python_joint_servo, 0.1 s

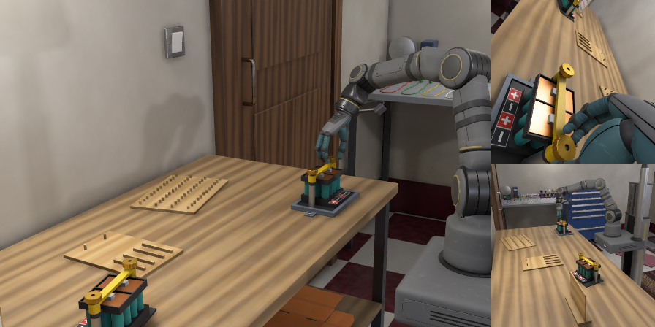R joints 65 24 38 88 23 73 -96, 451 -154 103, 0 0 -100, 51 86 0, 31, tips 12 18 105, 20 61 105, 5 61 106. Torso joints 423. Base. Camera -134 1259 573, 49 -82 -30, -86 -51 -3
arm.servo_j([1.134, 0.428, 0.655, 1.534, 0.408, 1.278, -1.684])
arm.gripper.move(0.031)
arm.move_thumb(0.012, 0.018, 0.105)
arm.move_index(0.020, 0.061, 0.105)
arm.move_middle(0.005, 0.061, 0.106)
torso.move(0.423)
base.move(0.000, 0.000, 0.000)

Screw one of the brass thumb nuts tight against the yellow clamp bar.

arm.servo_j([1.134, 0.427, 0.655, 1.534, 0.408, 1.277, -1.683])
arm.gripper.move(0.020)
arm.move_thumb(0.013, 0.024, 0.105)
arm.move_index(0.020, 0.056, 0.105)
arm.move_middle(0.005, 0.055, 0.106)
